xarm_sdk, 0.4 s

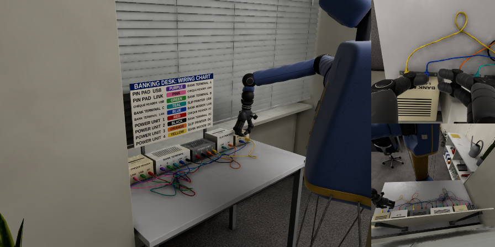R 603 -686 89, 6 1 -100, 40 91 4, 20, tips 0 -22 159, 15 20 160, -15 21 160. Camera 118 1081 721, 44 -85 -29, -89 -45 -2
arm.set_servo_cartesian([603.3, -685.6, 88.7, 177.8, 3.1, 156.2])
arm.set_gripper_position(110)
arm.move_thumb(0.0, -21.9, 158.8)
arm.move_index(15.2, 19.8, 159.7)
arm.move_middle(-15.2, 20.7, 159.8)

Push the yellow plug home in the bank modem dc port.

arm.set_servo_cartesian([577.1, -747.5, 69.3, 179.6, 3.4, 156.2])
arm.move_thumb(0.0, -21.8, 158.8)
arm.move_index(15.2, 19.4, 159.3)
arm.move_middle(-15.2, 20.5, 159.8)
